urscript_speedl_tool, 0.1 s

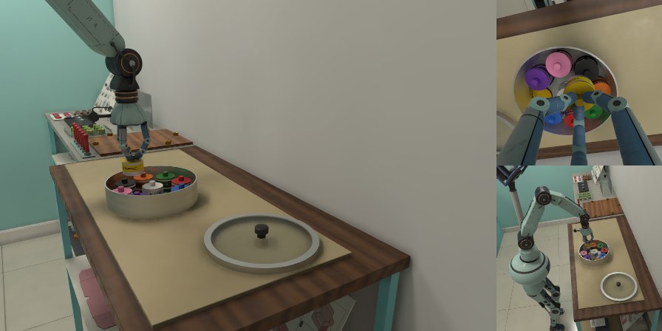R -322 303 1045, 0 100 1, 15 -1 99, 10, tips 0 -12 146, 12 7 146, -12 6 146. Base. Camera 444, 0 30 95, 100 -1 0

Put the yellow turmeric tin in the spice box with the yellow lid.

speedl(in_tool([-0.208, -0.109, 0.000, -0.02, 0.03, 0.61]), a=5)
rq_move(255)
set_thumb([0.000, 0.000, 0.000])
set_index([0.000, 0.000, 0.000])
set_middle([0.000, 0.000, 0.000])
set_base([0.000, 0.000, 0.00])
